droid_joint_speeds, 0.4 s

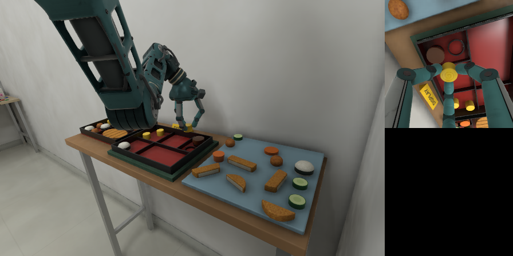R joints -34 20 96 -41 -102 -116, 464 173 93, 0 -1 -100, -72 69 -1, 28, tips 0 -22 152, 19 11 152, -19 11 152. Torso joints 778. Base. Camera -25 -260 345, 71 60 -38, 61 -78 -9

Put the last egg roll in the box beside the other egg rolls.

[-0.48, 0.15, -0.33, 0.19, 0.45, -0.30, 0.92, 0.000, 0.002, 0.000, -0.002, -0.002, -0.001, 0.002, -0.005, -0.002, 0.000, 0.000, 0.000, 0.000]
